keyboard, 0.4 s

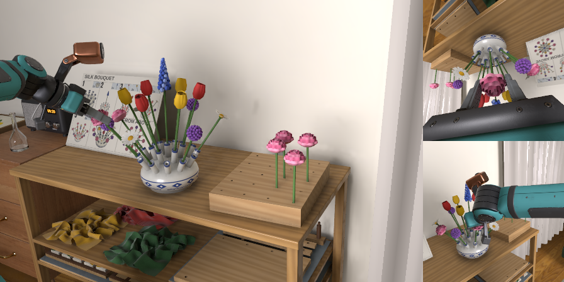R -316 318 1119, 62 63 47, -64 6 76, 50. Base. Camera 570, -2 34 94, 100 6 0

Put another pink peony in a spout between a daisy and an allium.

> d7 f13 w6 x10
